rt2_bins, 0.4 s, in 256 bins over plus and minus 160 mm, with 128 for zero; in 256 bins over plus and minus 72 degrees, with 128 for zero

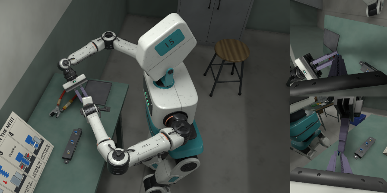R 442 -143 117, -38 64 -67, 92 31 -22, 16. L 445 -117 131, 7 -70 -71, -8 71 -70, 2. Base. Camera 372 962 1403, -14 -65 -75, -98 20 2

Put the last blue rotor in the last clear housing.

0 136 118 137 126 128 128 224 130 142 121 133 127 125 254 128 128 128
